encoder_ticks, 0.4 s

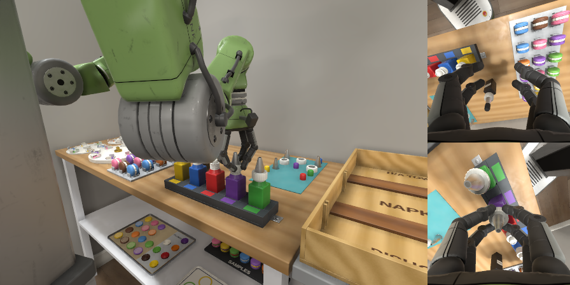R joints -1 -45 54 106 117 152 -15, 316 -193 976, 0 0 -100, -68 73 0, 9, tips 20 -12 145, 18 13 145, -18 12 145, -18 -12 145. L joints -16 -27 80 64 109 160 -1, 435 100 1044, 0 0 -100, 58 81 0, 52, tips 19 34 146, 18 -34 146, -18 -34 146, -18 34 146. Torso joints 828. Base. Camera -197 -318 1170, 91 32 -25, 32 -95 -4
2034,1531,2664,3248,3376,3774,1880,9,20,-12,145,18,13,145,-18,12,145,-18,-12,145,1871,1741,2953,2780,3288,3873,2036,52,19,34,146,18,-34,146,-18,-34,146,-18,34,146,828,0,0,2048

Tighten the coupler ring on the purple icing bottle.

2034,1540,2644,3259,3380,3769,2518,0,18,6,135,18,-14,130,-18,-15,130,-18,16,130,1871,1751,2927,2800,3274,3888,2022,53,19,35,146,18,-34,147,-18,-35,147,-18,35,146,831,0,0,2048
